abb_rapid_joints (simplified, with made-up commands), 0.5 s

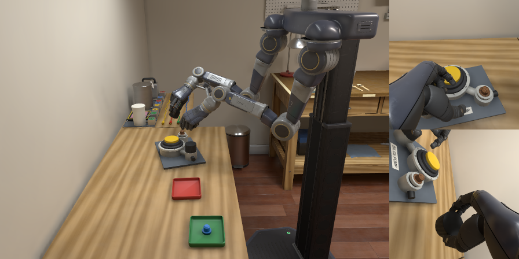R joints 40 25 -4 79 53 -82 -95, 540 -361 136, 45 -4 -89, 53 81 23, 43, tips 14 17 124, 24 75 125, 6 74 126, -10 43 56, -22 42 51. L joints -57 24 16 81 -24 -62 67, 493 -148 130, 12 -48 -87, -97 -26 1, 29, tips 15 -16 125, 15 -77 125, 6 -43 75, -10 -40 66, -21 -39 59. Torso joints 729. Base. Camera 629 1219 692, -11 -92 -39, -99 13 -3
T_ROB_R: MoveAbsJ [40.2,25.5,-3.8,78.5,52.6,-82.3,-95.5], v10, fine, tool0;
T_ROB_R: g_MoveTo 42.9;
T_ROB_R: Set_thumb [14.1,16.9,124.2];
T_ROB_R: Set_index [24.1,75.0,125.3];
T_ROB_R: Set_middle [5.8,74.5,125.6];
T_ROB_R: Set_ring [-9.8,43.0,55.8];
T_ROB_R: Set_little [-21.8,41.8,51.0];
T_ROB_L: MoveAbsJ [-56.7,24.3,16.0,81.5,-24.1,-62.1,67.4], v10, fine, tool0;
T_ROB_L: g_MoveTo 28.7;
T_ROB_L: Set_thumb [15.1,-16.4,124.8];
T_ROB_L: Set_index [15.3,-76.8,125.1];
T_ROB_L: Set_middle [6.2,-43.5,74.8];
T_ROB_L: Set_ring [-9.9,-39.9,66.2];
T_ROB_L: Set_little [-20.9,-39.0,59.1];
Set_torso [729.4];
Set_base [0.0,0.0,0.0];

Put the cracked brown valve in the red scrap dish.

T_ROB_R: MoveAbsJ [40.1,25.4,-3.9,78.7,52.6,-82.4,-95.4], v10, fine, tool0;
T_ROB_R: g_MoveTo 27.5;
T_ROB_R: Set_thumb [16.5,40.0,119.2];
T_ROB_R: Set_index [22.3,63.8,123.2];
T_ROB_R: Set_middle [6.5,63.3,122.6];
T_ROB_R: Set_ring [-9.9,43.3,55.6];
T_ROB_R: Set_little [-21.5,41.8,51.0];
T_ROB_L: MoveAbsJ [-58.1,35.0,13.6,62.2,-30.3,-55.0,75.6], v200, fine, tool0;
T_ROB_L: Set_thumb [15.2,-16.9,124.9];
T_ROB_L: Set_index [15.5,-76.3,124.9];
T_ROB_L: Set_middle [6.1,-43.5,74.9];
T_ROB_L: Set_ring [-10.7,-40.1,65.9];
T_ROB_L: Set_little [-21.0,-39.1,60.1];
